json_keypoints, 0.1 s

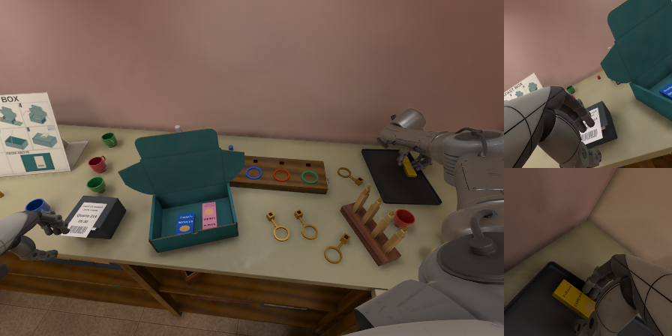R 497 -856 28, 4 -1 -100, -43 -90 -1, 42, tips 14 22 134, 25 80 135, 7 79 135, -12 80 131. L 530 303 169, 15 -13 -98, -95 25 -18, 36, tips 14 -25 134, 25 -76 135, 6 -77 135, -12 -77 131. Base. Head -22 46. Camera 129 -31 674, 64 -26 -72, -37 -93 0
{"right": {"points": [492.4, -855.0, 147.9, 510.0, -827.8, 28.3, 483.3, -883.8, 27.7], "thumb": [13.9, 21.8, 134.0], "index": [24.6, 80.5, 135.3], "middle": [6.8, 79.5, 135.1], "ring": [-11.6, 80.3, 131.3]}, "left": {"points": [511.9, 317.9, 287.0, 503.3, 309.8, 164.4, 556.1, 295.8, 174.2], "thumb": [14.3, -24.8, 134.3], "index": [24.9, -76.2, 135.1], "middle": [6.1, -76.8, 134.9], "ring": [-11.6, -77.3, 131.5]}, "base": [0.0, 0.0, 0.000], "head": [-0.384, 0.802]}

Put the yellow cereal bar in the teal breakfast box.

{"right": {"points": [490.7, -858.4, 141.4, 506.7, -834.3, 21.8, 483.1, -883.8, 21.2], "thumb": [14.3, 28.8, 133.0], "index": [24.6, 76.5, 135.3], "middle": [6.7, 78.2, 135.2], "ring": [-11.6, 74.9, 131.3]}, "left": {"points": [511.9, 317.9, 287.0, 503.3, 309.7, 164.4, 556.2, 295.7, 174.2], "thumb": [14.0, -24.2, 133.5], "middle": [6.1, -77.4, 134.7]}, "base": [0.0, -0.2, 0.000]}
